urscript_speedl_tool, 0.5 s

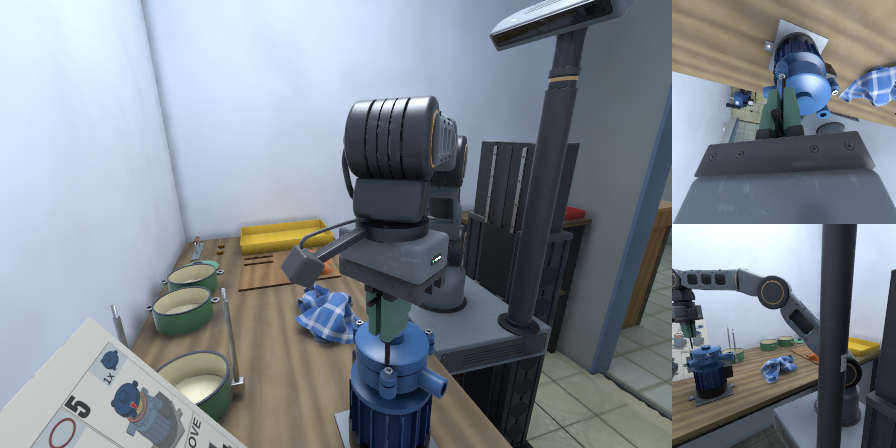R 52 198 279, 0 100 1, -71 0 70, 5. Base. Camera 445, -1 30 95, 100 2 0

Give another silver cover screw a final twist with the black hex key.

speedl(in_tool([-0.073, 0.129, -0.007, 0.00, 0.00, -0.70]), a=5)
rq_move(250)
set_base([0.000, 0.000, 0.000])
